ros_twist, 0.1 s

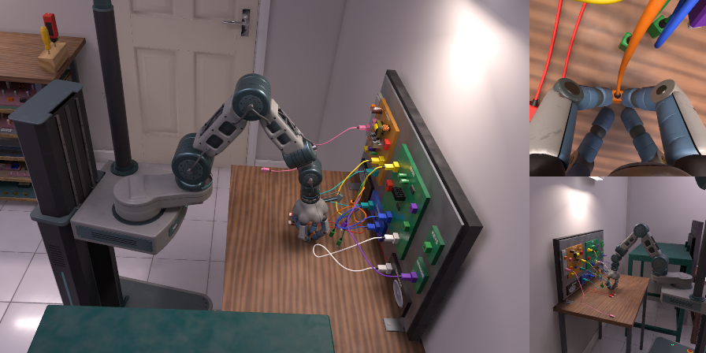R 583 125 29, 15 4 -99, -33 -94 -8, 19, tips 0 -19 156, 17 0 156, 0 19 157, -19 0 158. Base. Camera 528 -918 1068, -9 78 -62, 98 18 9

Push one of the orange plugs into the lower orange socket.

twist: {linear: {x: -0.021, y: -0.003, z: 0.044}, angular: {x: 0.00, y: 0.00, z: 0.04}}
gripper: {position: 0.004}
thumb: {thumb_x: 0.000, thumb_y: 0.000, thumb_z: 0.000}
index: {index_x: 0.000, index_y: 0.000, index_z: 0.000}
middle: {middle_x: 0.000, middle_y: 0.000, middle_z: 0.000}
ring: {ring_x: 0.000, ring_y: 0.000, ring_z: 0.000}
cmd_vel: {linear: {x: 0.000, y: 0.000}, angular: {z: 0.00}}
